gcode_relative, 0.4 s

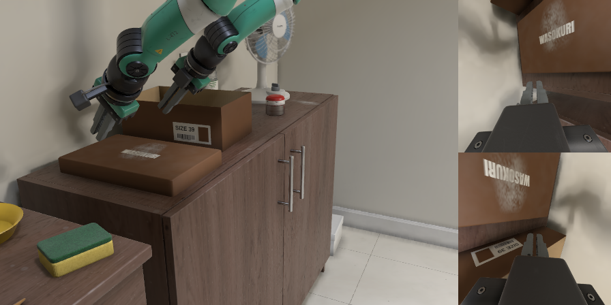R 366 -74 121, 71 -3 -70, 70 5 71, 6. L 355 158 122, 69 -23 -69, -71 -2 -71, 7. Base. Camera -295 763 371, 47 -82 -33, -87 -49 -3

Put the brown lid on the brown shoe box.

T1 G91 G1 X0.0 Y0.0 Z-36.5 A0.0 B0.0 C0.0 S8.0
T2 G91 G1 X0.4 Y0.0 Z-36.7 A0.0 B0.0 C0.0 S8.5
